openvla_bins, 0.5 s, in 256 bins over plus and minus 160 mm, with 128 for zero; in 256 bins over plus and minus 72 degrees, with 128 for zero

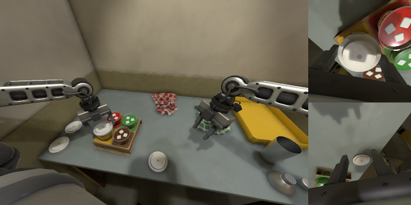R 190 117 434, -28 81 52, 43 59 -68, 48. L -245 114 506, 7 81 59, 84 -37 40, 87. Base. Camera 531, 0 -75 -66

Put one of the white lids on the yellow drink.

128 128 128 128 128 128 112 130 134 129 137 124 133 189 128 128 128
